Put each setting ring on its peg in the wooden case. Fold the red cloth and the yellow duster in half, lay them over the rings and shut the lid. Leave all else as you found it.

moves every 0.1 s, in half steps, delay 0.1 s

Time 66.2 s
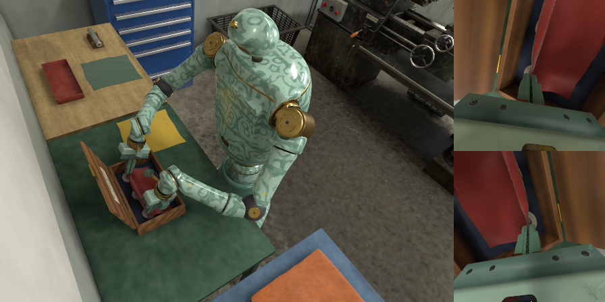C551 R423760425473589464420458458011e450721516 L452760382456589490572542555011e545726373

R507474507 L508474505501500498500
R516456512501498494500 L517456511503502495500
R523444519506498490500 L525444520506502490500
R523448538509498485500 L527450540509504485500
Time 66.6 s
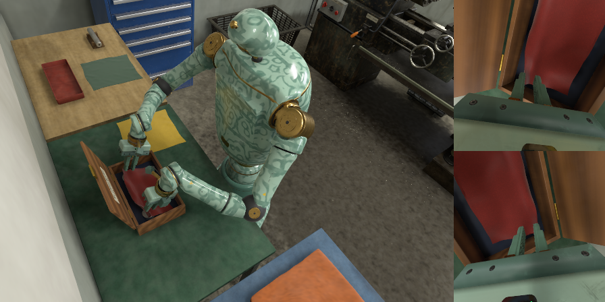C551 R425754426474590464419460457018e449719516 L453754383457590491573540555018e545725372

R519464561512496481503 L523464561512504481504
R507482584511496483500 L513482588509506482500
R496498601508498486506 L506496605507506485505e452502539
R493508611508500486500 L503506613507504488500e453506549
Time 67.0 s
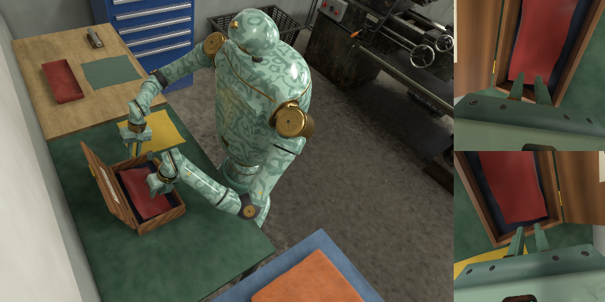C551 R428747441486595471416473453027e445713529 L458747398468595500579527555028e536723375

R492510612507500488505 L502508614507504488505e454504551
R493508611507500488500 L502508614507504488500e453500553
R492508612507498488505 L502508614507504488505e455500557
R492510612507498488500 L501506612506504490500e458498561
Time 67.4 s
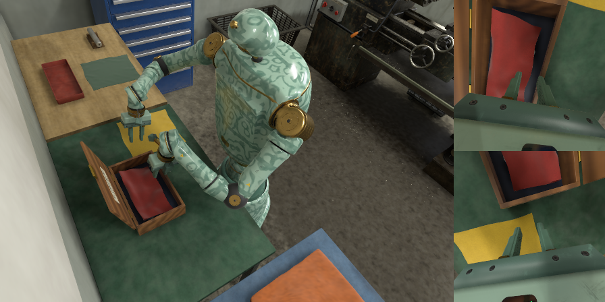C551 R427748464494597476414482452037e447708550 L458749422477597505583517554038e526723386

R490510611507500488505 L500506613506504490505e460498565
R492514608507500488500 L498512609506504490500e465498568
R491520605506500490503 L493520602506504490503e470498571
R490530600505500492500 L484530591507504493500e478498573
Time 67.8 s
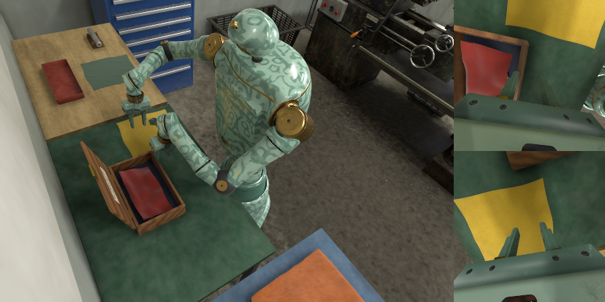C551 R425751485501598480414491451042e451701563 L457751443484598509585509552042e520723397

R491540594504500493500 L474538583506502494500
R490546588504500493500 L469546577505502496500
R491548584504500493500 L468548570504502498500
R493548569 L474548557503502499500
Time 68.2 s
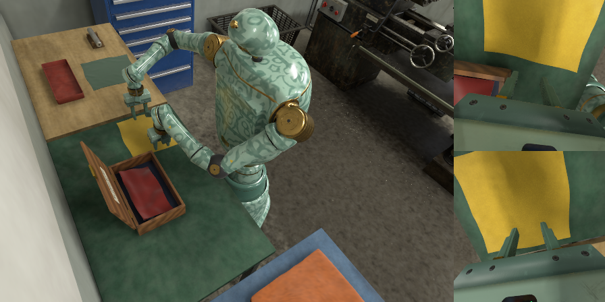C551 R422759505506598483413497450045e458693575 L452759462490599513586502551045e515721413

R496546552501500498500 L481546542503502499500e482480529
R498534529503500499500 L489536521e484482507
R500522512 L492522505e492490495
R502510501 L498510499
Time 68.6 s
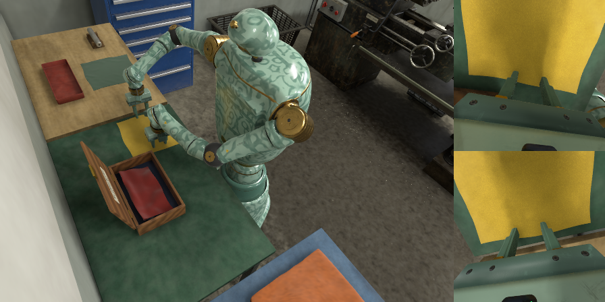C551 R421768517509598484413500450045e460691578 L448768471492599514587500550045e511717421

R503502499500500500500
hold
hold
R501500498
R499504497 L498504499
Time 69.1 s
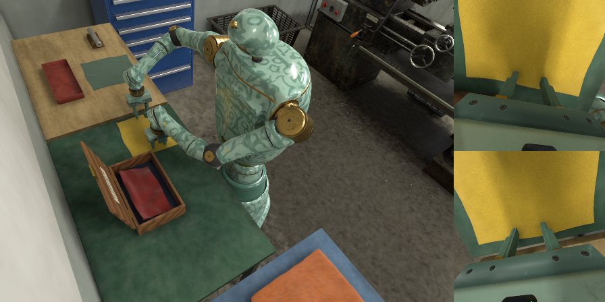C551 R421770517509598484413500450045e460692578 L448770471492599515587500550045e511717420

R500508496 L497508498
R502508497 L498508499
R501506498 L500506500
R501506498 L500504500
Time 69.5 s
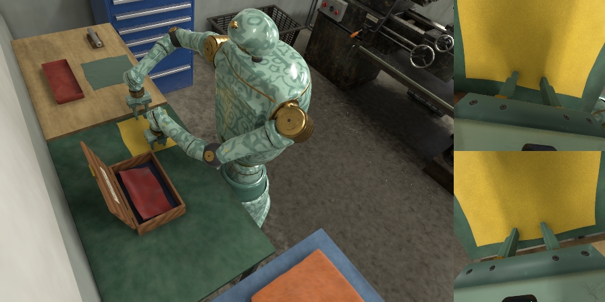C551 R421771517509598485413500450045e460693577 L447771471492599515587500550045e511717421

L499506502
hold
hold
R501506498500500500495 L502506501498500499495
R501506498500500500490 L502506501498500499490e495494497
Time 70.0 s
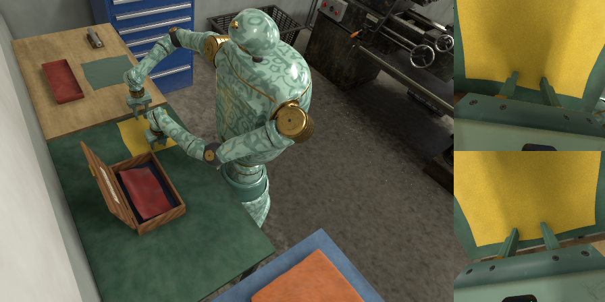C551 R421771517508599485413499450045e460693577 L447771471491599515587500550045e511716421

hold
R501506498498500499492 L498506499503500499492
hold
R503506499500500500493 L499506497498500499493
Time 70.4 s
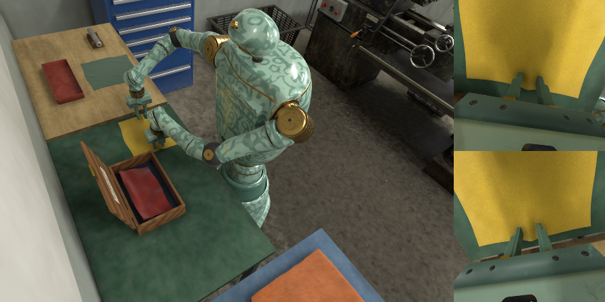C551 R421771516508599485413499450028e460693577 L447771471492599515587500550028e510715420

hold
R503506499498500499490 L500506500502500501490
R501506498499500497490 L500506500502500501490
R500504500501500498494 L501506498498500499494
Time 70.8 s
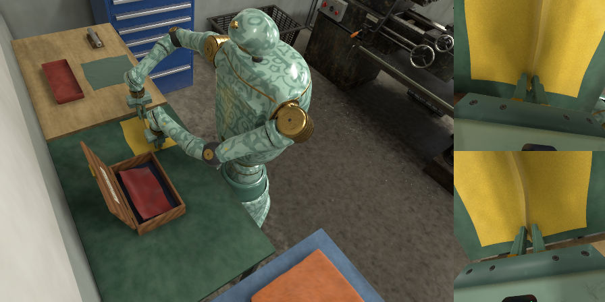C551 R421771516507599484413499450012e460693577 L447771471492599515587500550012e510715420

R500504500502500501494 L501504498498500499494
R502502501 L501504498498500499494
R502500501 L501502498498500499495
R500498500500500500495 L501500498
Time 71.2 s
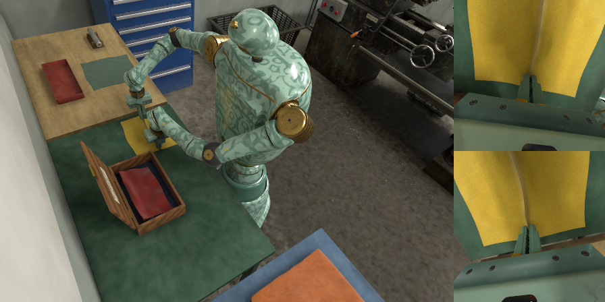C551 R421771516507599485413499450003e460693577 L447771471492599514587500550002e510715421

L501500498500500500500
hold
hold
R500486500 L501486498
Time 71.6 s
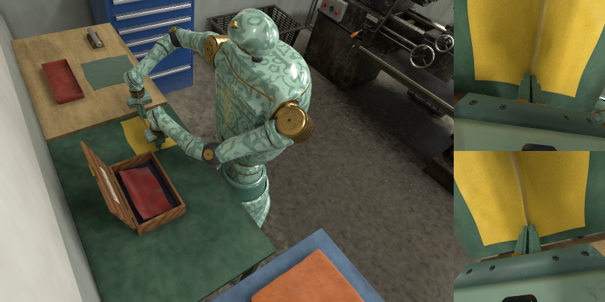C551 R421771516507599485413499450002e460693577 L447771471492599514587500550002e510715420

R500470500 L500470500
R500450500 L500448500
R503434499 L503432499
R507424493 L507422493
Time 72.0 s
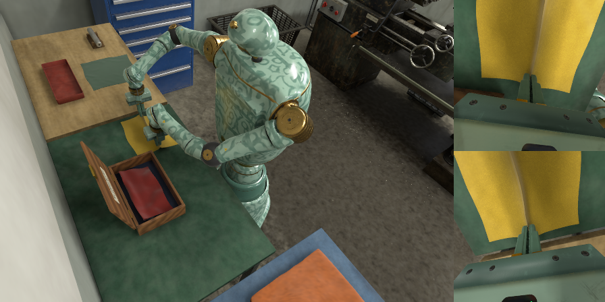C551 R421765516507599485413499450002e460689579 L447765471492599514587500550002e509714419

R512420481499498497500 L513420482500498500500
R519418462499494497500 L526420466501494498500
R528418444499494497500 L537420452501494498500
R538430432499494497500 L543430438501494498500
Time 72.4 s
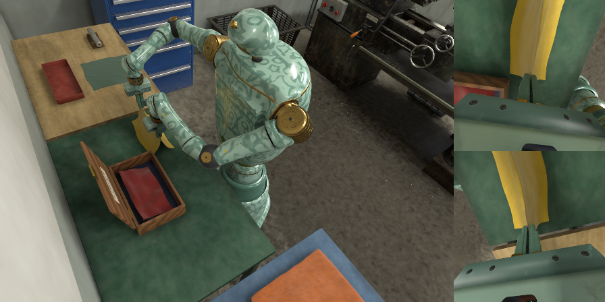C551 R424746511508599485414499448002e458683579 L451746466491598515585500552002e507710408

R543446423 L550446427
R549466413501496498500 L554466416
R555480404 L557482408
R557486404 L557490404e547498405
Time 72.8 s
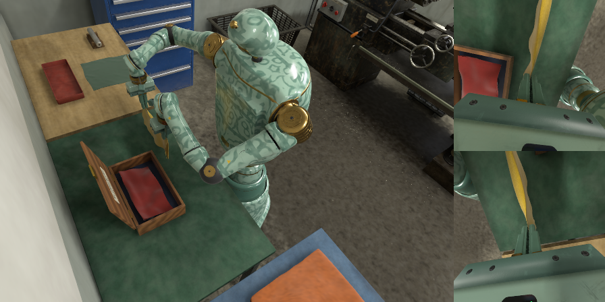C551 R434736494510598485416500446002e450692567 L462736450490598515584501554002e512708388

R559488405 L557490404e556498410
R559488405 L560490403e561494413
R557488404 L558490402e566492416
R553488403 L551490402e571490424
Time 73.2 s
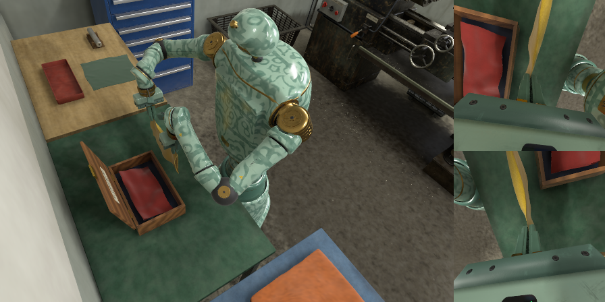C551 R444734476510599486416501446002e444698553 L472733432490598515584501554002e521708374

R542486401 L542488401e572488434
R519484401497500501500 L522486400e561486446
R496484401 L497486399500498500500e548488461
R470488411495502504500 L470490408497498505500e527492479
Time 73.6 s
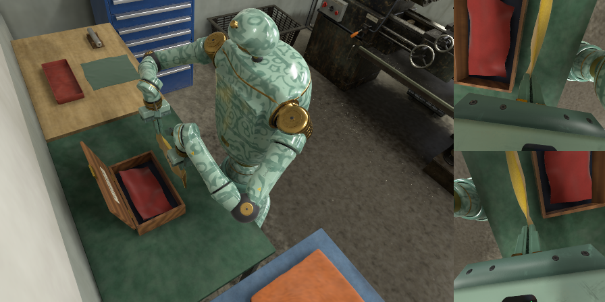C551 R453731452510599486416500446002e437700525 L481730409490598515584500554002e538705358

R455494425492502509500 L455496425492498509500e508504498
R452514449489504514500 L452514449490496513500
R453534469488504519500 L456534468489496517500
R458550476488504519500 L461550476488496519500
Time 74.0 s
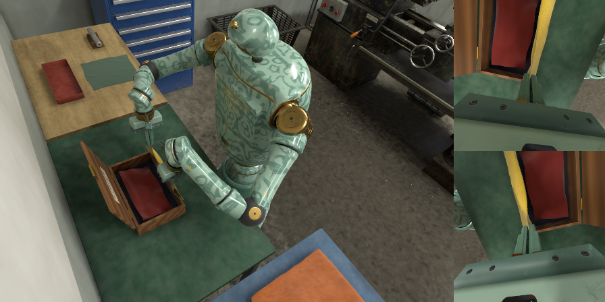C551 R445730438504598482415494447002e438701516 L473730395485598511583506555002e539707358

R462556479487504518500e534562502 L463556477488496519500
R460556477487504518500e537560502 L460556477488496519500
R455554477488504519500 L458554476487496520500
R455552477488504519500 L458552474487496520500
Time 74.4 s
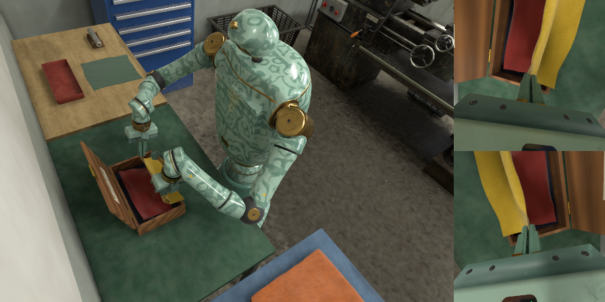C551 R437742432491596474416479450002e444713515 L464742390473596503580520556002e542719367

R455554477488504519500 L458552474488496519500
R459550479488504519500 L461548476488496519500
R463546484489504517500 L467544482489496517500
R475534491493504512500 L479534489493496512500
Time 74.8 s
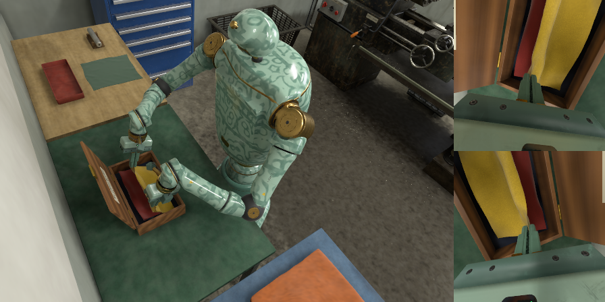C551 R427754426478591466418463455002e450721514 L455754383460592494575536555002e544727374

R487522499496502507500 L489522495495498508500
R494512501 L496510500
hold
R499500502499500502500
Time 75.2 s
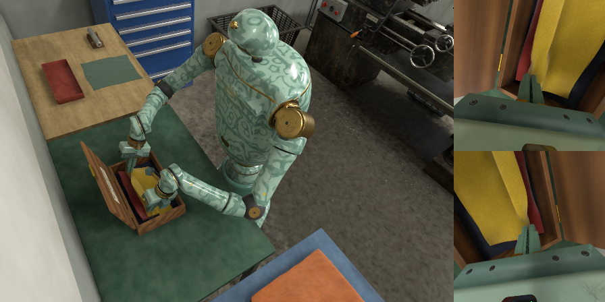C551 R425758425473590464420459457002e452722515 L452758382456589491572541555002e545728374

hold
hold
hold
hold
R500498500500500500516 L500498500500500500516
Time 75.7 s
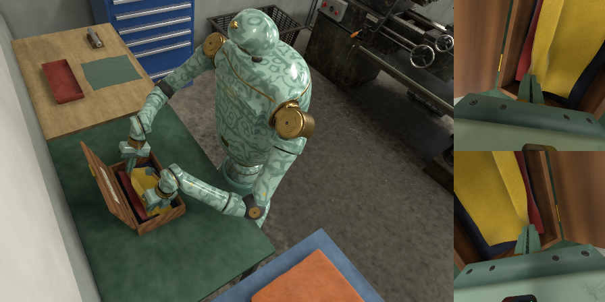C551 R424758425473589464420458457002e452722515 L452758382456589491572541555002e545728374

R502496501 L502494501
R503486502 L503486502
R506476506 L508476505
R515462509502500497500 L515460509502500497500
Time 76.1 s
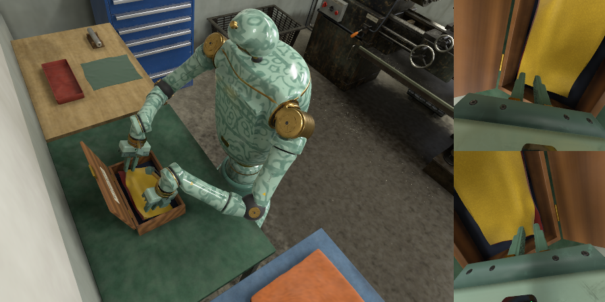C551 R425755426473589464420458457018e451722515 L453755382456589491572541555018e545727374

R523452516505498492500 L521446515505502492500
R523454531508498486500 L516436519505504489500
R521464550511496483500 L507428523502502489508
R512474571509496485500 L488416523493500496500e446464500
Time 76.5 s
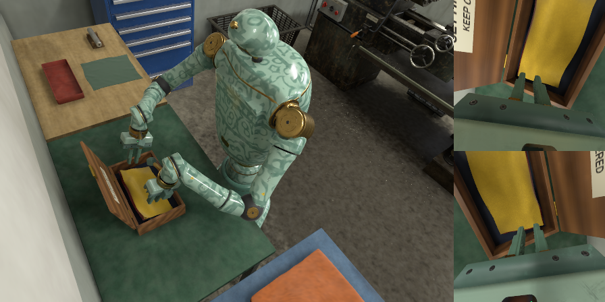C551 R430746432481593468417468454018e447718518 L456742386461592494576535555026e540723372

R504482589507498488500 L472406523486500503511
R500486599506498490500 L462400523484498507500
R498488602505498491500e499478589 L459402521483498508511
R496488601507498493500e505476590 L454406516483498508500
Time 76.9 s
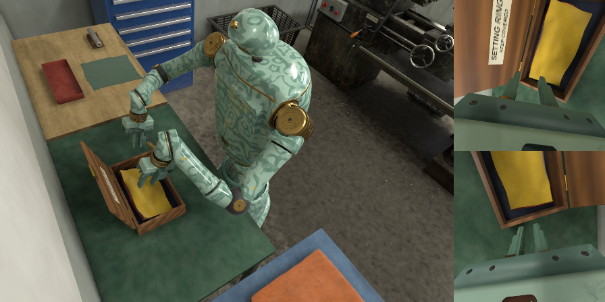C551 R430743449488595471416475452018e446714531 L450724390459590485574543552048e530715372

R498488602507498493500 L445412513483498508505
R497488599505498492500 L432420507486500508500
R497488592504500493500 L421430503489500507500
R499490570503500495500 L417436501491500506500
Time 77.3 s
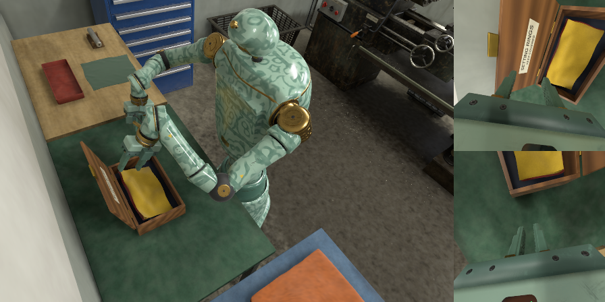C551 R429740472493596475416481450018e448705555 L435705392454585474571553547053e513698378

R500494545503500495500 L421444498491500506500
R501498522 L440458498492500505500
L462472497495500504500
L482486498
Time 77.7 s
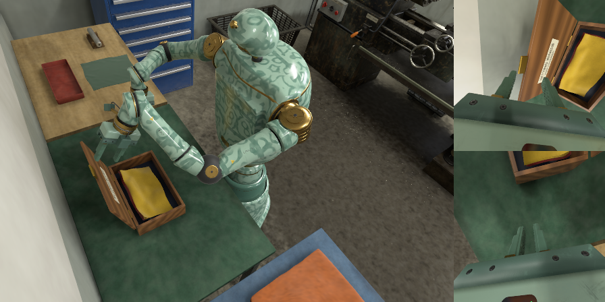C551 R429739478495597476415483450018e450702560 L422696392453583469570556545053e506689384

hold
L500498500
hold
L500502500
L495510497
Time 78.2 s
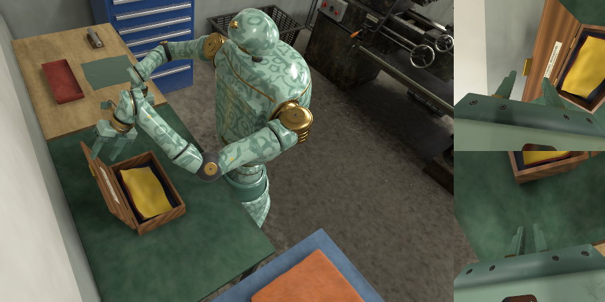C551 R429739478495597476415483450018e450702560 L421695392452582469569557544053e504687385

L489520491
L479536485
L472548480500500500495
L472548480
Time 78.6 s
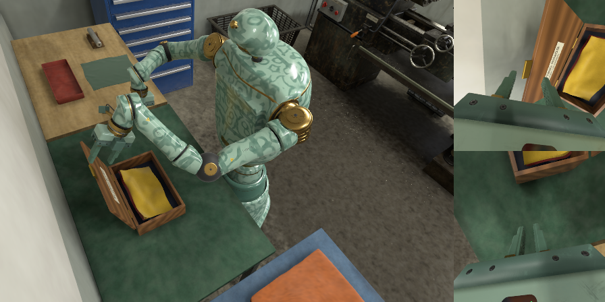C551 R429739478495597476415483450018e450702560 L417701390452582469569557544053e505688385

L477540484499502502491
L490526494
L507510504499500502496
L532494520
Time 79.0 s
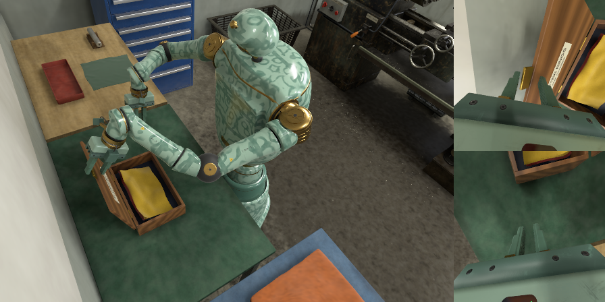C551 R429739478495597476415483450018e450702560 L413708387451582469569558544035e505690385

L556490535499500502491
L571492544
L578500548499500502500
L582506551499500502500
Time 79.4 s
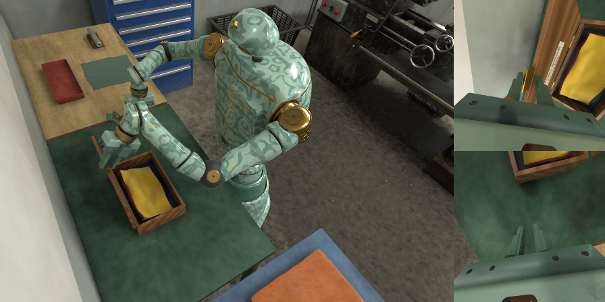C551 R429739478495597476415483450018e450702560 L423706393450581468568559543026e508696383

L582514551499500502500
L579524551e524526484
L575536549497500501506e523494460
L570550543e520476449
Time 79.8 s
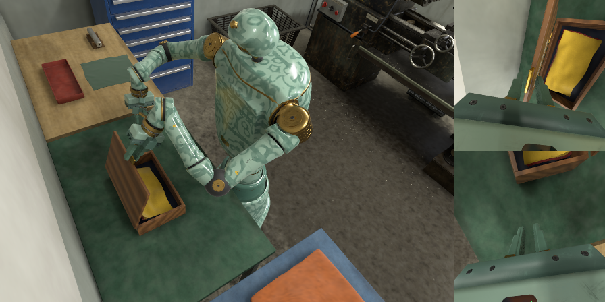C551 R429739478495597476415483450018e450702560 L442710406448579468567562542026e515705379

L566560538500498500514e517474457
L559570534500498500500e519502477
L553574533500500500506
L546582528
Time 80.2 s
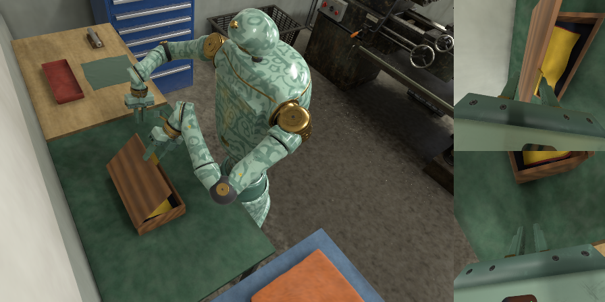C551 R429739478495597476415483450018e450702560 L455724414447577466565563542047e520706374

L537580523500500500500
L529576518499500502500
L520566513
L514552508
